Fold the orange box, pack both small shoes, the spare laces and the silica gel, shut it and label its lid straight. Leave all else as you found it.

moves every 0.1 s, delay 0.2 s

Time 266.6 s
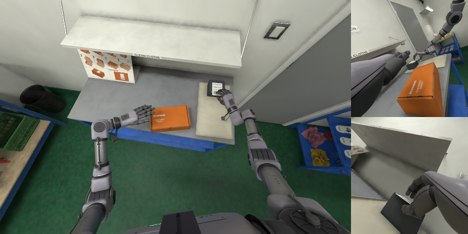C569 R577689371467555577478417551026t515527624i522567625m505568625r487568622l467569609e593637257 L453668310552584512429551452030t555396575i530357596m505346602r480356597l456380589e422649216 E492569

R500500501
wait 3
Rt500504500i500497500m500497500r500496500l501496500
Rt500505500i500495500m500496500r500494500l501495500
Rt500505500m500496500l501495500
Rt500504500i500495500m500495500r501494500l501495500
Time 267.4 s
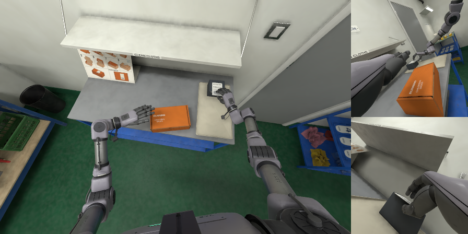C569 R577689372467556576478417551025t515528624i522567625m505567625r487567622l468568609e592636260 L453668310552584512429551452030t555396575i530357596m505346602r480356597l456380589e422649216 E492569

Rt500504500i500495500m500495500r501494500l501495500
Rt500504500i500495500m500495500r501494500l501495500
Rt500504500i499495500m500495500r501494500l501494500
Rt500505500i499495500m500495500r501494500l501494500
Rt500505500i499494500m500495500r500495500l501494500
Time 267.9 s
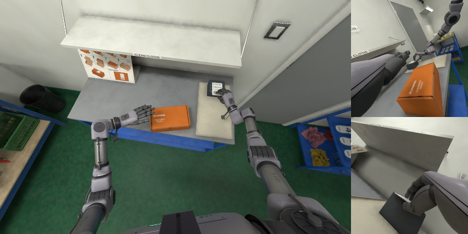C569 R578689372467556576478417551010t515535624i521559625m505560625r488558622l469560609e592636260 L453668310552584512429551452030t555396575i530357596m505346602r480356597l456380589e422649216 E492569

Rt500505500m500495500
Rt500502499i500497499m500499500r500498499
Rt500507497i500495498m500499499r500497499l501497500
Rt501513495i499493497m500498498
R500501500t501515494i499491496m500497498
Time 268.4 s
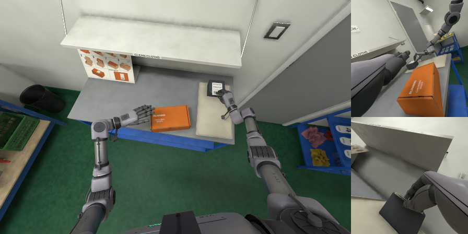C569 R578688372467555576478417551002t515538625i521555626m505554626r489551622l471552610e592636260 L453668310552584512429551452030t555396575i530357596m505346602r480356597l456380589e422649216 E492569

R500500500i499491496m500497498r500498499
R500499499t501511496i499490496m500496498r500497499
R500497498
R500494496t501510497m500497499
R500490495
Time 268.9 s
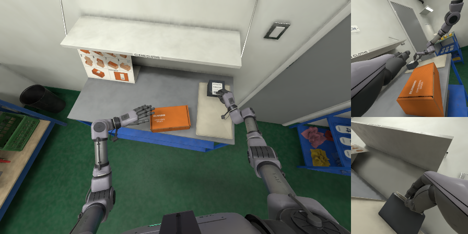C569 R578688372467555577478417551000t515542623i521555626m505553624r489550622l471550610e592636259 L453668310552584512429551452030t555396575i530357596m505346602r480356597l456380589e422649216 E492569

R499487495
R499483494
R499480491
R499476486501500500500 L500505504501502502500
R498473482504500500500 L499513512502506504500
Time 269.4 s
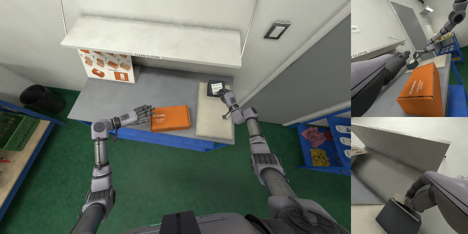C569 R577682370467556576478417551000t515542624i521553625m505554625r489548621l471550610e597638251 L452668310552584512429551452030t555396575i530357596m505346602r480356597l456380589e422649216 E492569

R488472477505499501500 L500519519502510506500
R473476473505499502500 L499524523503512509500
R460483473505499503500 L498526524504512510500
R451491474504498503500 L498526524504513510500
R446495476503498503500 L499526526504513510500
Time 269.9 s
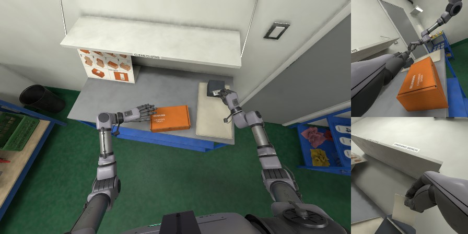C569 R571668359467551579479414546000t515542624i521553625m505554625r489548621l471550610e605639235 L452677317546588509419546465030t555396575i530357596m505346602r480356597l456380589e427647229 E492569

R447497477502498503500 L499525524504512509500
R447498477502498503500 L499522520503511508500
R447498476502498503500 L499518516502509507500
R448498477502498504500 L499511510502505505500
R446499475502497504500t503510496m500496498 L500505504
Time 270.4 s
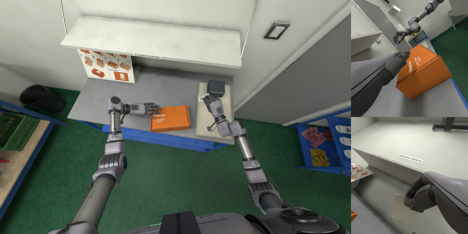C569 R543664345462545581482411541000t515542624i521553625m505554625r489548621l471550610e590648221 L451691330533594506406533489030t555396575i530357596m505346602r480356597l456380589e434636253 E492569

R447501474503496506500 L499502500500500501500
R449505474503496508500
R454507476504495509500
R458509477504494510500
R465509480504495510500
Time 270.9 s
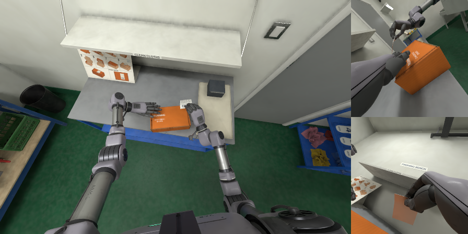C569 R514664331454536581490407536000t515542623i521553625m505554625r489548621l471550610e563654209 L450694333529596506405529493030t555396575i530357596m505346602r480356597l456380589e435631259 E492569

R475507485503496508500
R484505490502497505500 L501500500
hold
R500501500
hold
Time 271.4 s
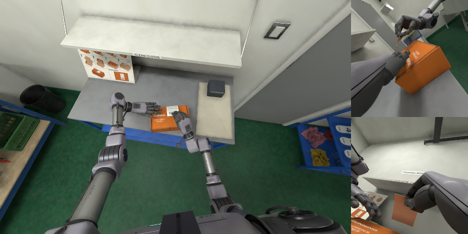C569 R496667322444524579502405530000t515542623i521553625m505554625r489548621l471550610e550653206 L450694333529596506405529493030t555396575i530357596m505346602r480356597l456380589e435632259 E492569

hold
hold
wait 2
R500501501
hold
hold
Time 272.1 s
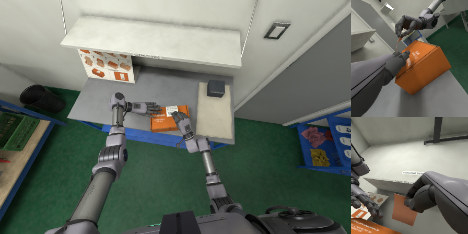C569 R496667321444523579502404530000t515542623i521553625m505554625r489548621l471550610e550653206 L451694333529596506405529493030t555396575i530357596m505346602r480356597l456380589e435632259 E492569

hold
R500504498500500499500
R500508497500501498500
R500510498
R500510500
